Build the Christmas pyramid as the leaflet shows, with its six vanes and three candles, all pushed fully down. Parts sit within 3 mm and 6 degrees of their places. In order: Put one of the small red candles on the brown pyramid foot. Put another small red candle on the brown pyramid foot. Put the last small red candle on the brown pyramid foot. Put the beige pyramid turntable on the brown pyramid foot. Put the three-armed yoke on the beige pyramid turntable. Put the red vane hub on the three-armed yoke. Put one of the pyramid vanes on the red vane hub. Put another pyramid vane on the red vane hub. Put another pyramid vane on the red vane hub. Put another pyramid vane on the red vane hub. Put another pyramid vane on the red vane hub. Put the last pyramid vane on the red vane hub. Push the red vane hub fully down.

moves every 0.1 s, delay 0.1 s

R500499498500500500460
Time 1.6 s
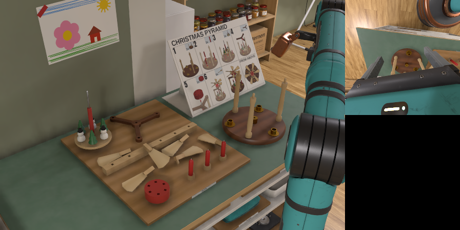C533 R613654530500600500449500414110

R495500497500500500460
R487502494500500500460
R473506490500500500462
R459510485
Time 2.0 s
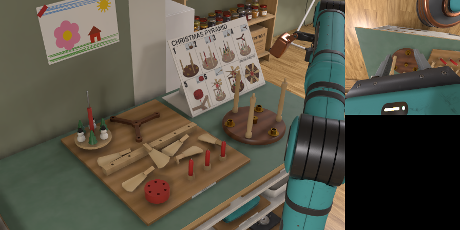C533 R609655529500600500449500414040

R447513482
R440516480
R436517478
R434518477
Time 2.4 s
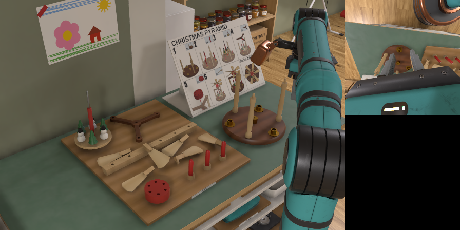C533 R591660523501600500449500414040

R433517477
R433517477
R433517478
R433518478
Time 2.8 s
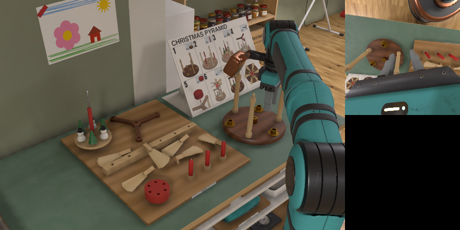C533 R570666516501600500449500414040

R434520478
R435522478
R441526479
R450532482
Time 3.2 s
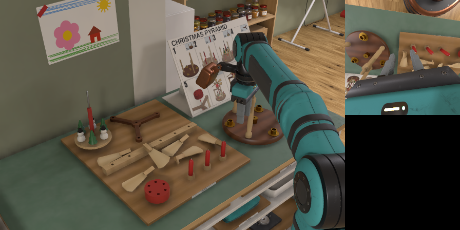C533 R549673510501600500449500414040

R465534487
R480531493
R492523497
hold
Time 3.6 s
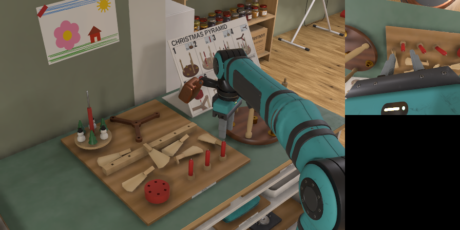C533 R540683507501600500449500414040

hold
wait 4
R500499498
R501498498
hold
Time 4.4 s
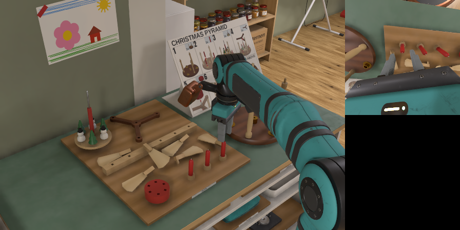C533 R540685507500600500449500414040

R501498498
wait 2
R500505499
R500513500
R500520500
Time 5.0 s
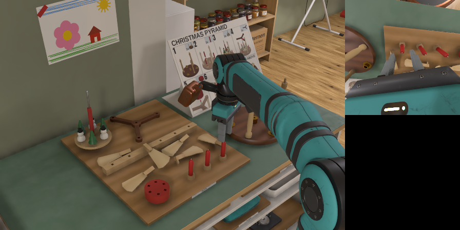C533 R540685507500600500449500414040

R500524500
R500524500
R501521499
R501514499
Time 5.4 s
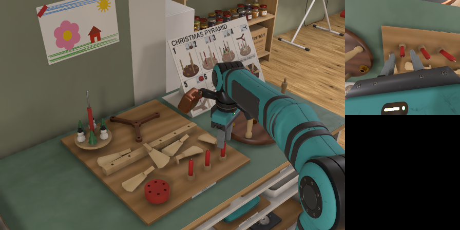C533 R540693507500600500449500414040

hold
R500502499
R500500499501500500460
hold
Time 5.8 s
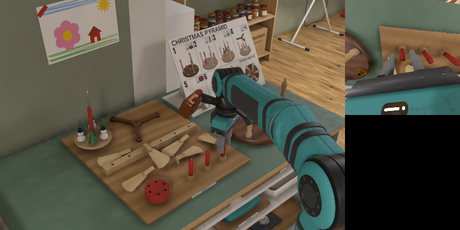C533 R540696507500600500449500414038

hold
hold
R500497499
R500490499
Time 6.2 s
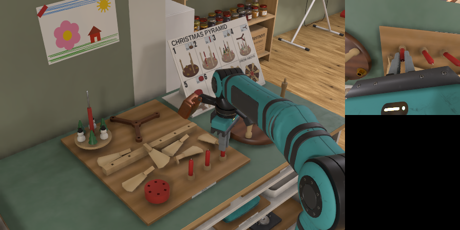C533 R540696507500600500449500414012

R501482499
R501476499
R501474499
R500480499
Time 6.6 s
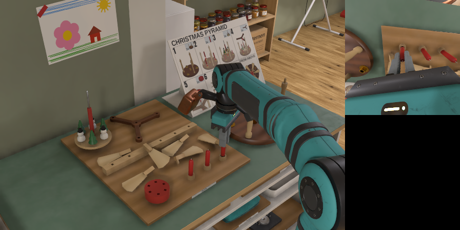C533 R540690507500600501449501414012

hold
hold
hold
hold
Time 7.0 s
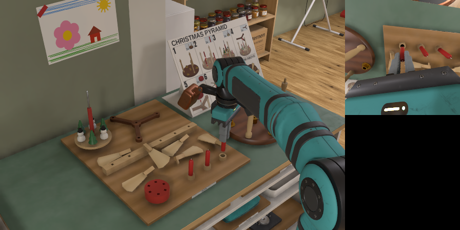C533 R540687507500600500449500414012

R501489499
R503478500
R508462504
R514450508
R522443514500499500500
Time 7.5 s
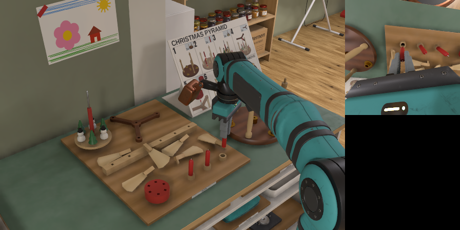C533 R541680508500600501449501414012

R530441519
R538444524499499500500
R543447528
R548452530500499500500
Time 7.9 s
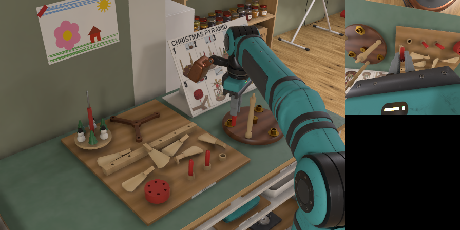C533 R550662514499600500450500414012

R551458532
R554473534500499499500
R556492536500499499500
R552517534
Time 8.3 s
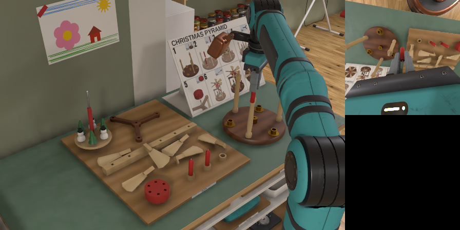C533 R566650525499600500450500413012

R547537529500499499500
R539552524500499499500
R533560520
R527562517500499500500
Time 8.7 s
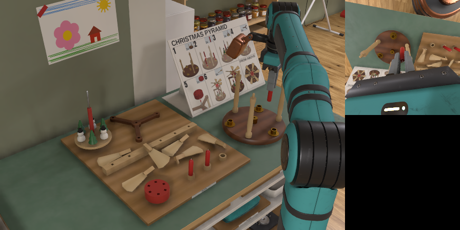C533 R581661535499600500451499413012

R522560513
R515550508
R509539504
R505527501
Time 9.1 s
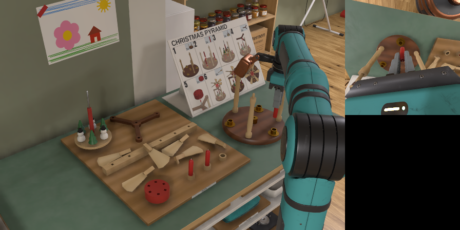C533 R587680539499600499452499412012

R502520499
R501513499
R500509498
R500504499
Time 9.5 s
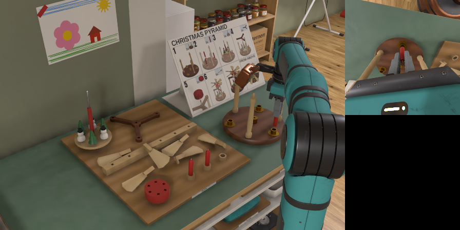C533 R588687540499600500452499412012

hold
hold
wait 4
R500500499
R500502499
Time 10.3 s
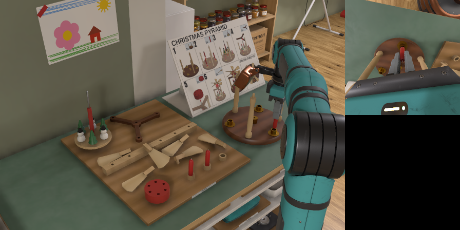C533 R588688540499600500452499412012

R500504499501499499500
R500506498
R500506498
R500507498500500500500
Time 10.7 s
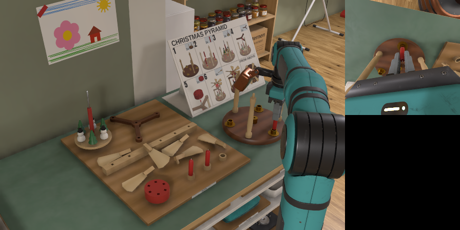C533 R588690539500600500453500412012

R501506499
R501507499
R501506499
R500507499
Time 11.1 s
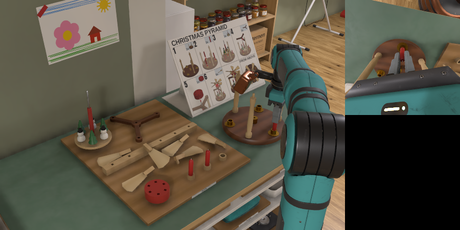C533 R588692540500600500452500412012

R500506499
hold
hold
R500499499
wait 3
